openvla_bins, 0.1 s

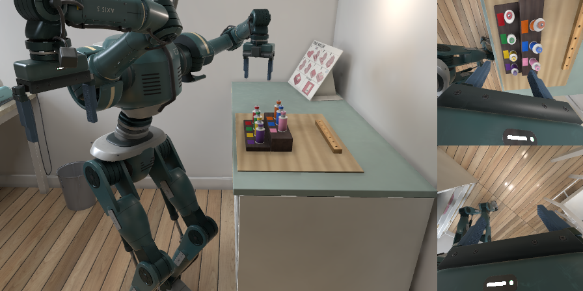R -283 -38 661, 0 92 40, -59 33 -74, 110. L 149 -267 1379, 0 92 40, 93 15 -34, 80. Base. Camera 568, 0 -92 -40

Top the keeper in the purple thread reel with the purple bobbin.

done
